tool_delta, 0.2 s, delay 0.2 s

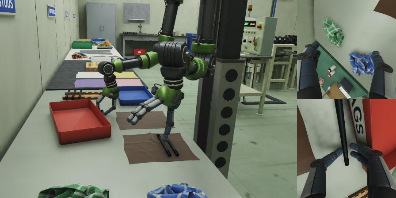R -227 474 1324, -37 93 -8, -91 -37 -19, 17, tips 0 -18 145, 12 16 146, -12 16 147. L 17 313 733, -48 82 -31, 70 57 44, 126, tips 0 75 145, 12 -74 147, -12 -74 147. Base. Camera 1316, 1 29 96, 100 -4 0

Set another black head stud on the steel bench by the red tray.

R500500503500500500492t500504500i500496500m500495499 L500500500
